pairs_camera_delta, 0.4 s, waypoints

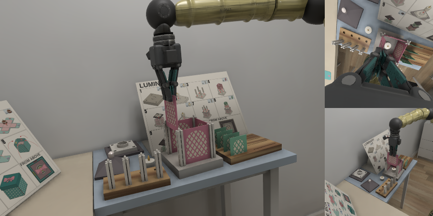R 21 -39 676, 10 97 20, 93 -16 32, 1. Camera 335, -10 -97 -20

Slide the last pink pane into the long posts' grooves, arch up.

position x=+3 y=+39 z=+8 rotation rx=+0.0 ry=-0.5 rz=-0.1 grip=-1
